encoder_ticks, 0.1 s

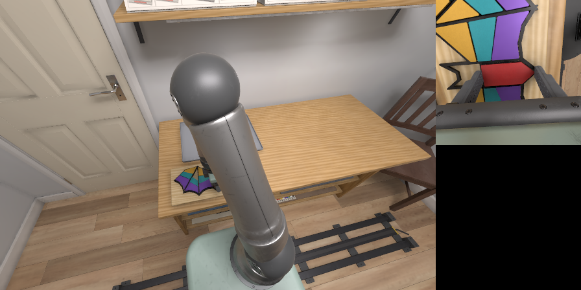R joints -33 27 -20 139 7 18 99, 357 53 38, -1 -13 -99, -100 3 0, 81. Torso joints 479. Base. Head -14 50. Camera 7 132 726, 62 -15 -77, -23 -97 0
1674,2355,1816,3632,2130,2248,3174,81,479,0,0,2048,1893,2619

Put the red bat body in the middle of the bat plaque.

1679,2362,1822,3632,2134,2240,3171,71,479,0,0,2048,1893,2619
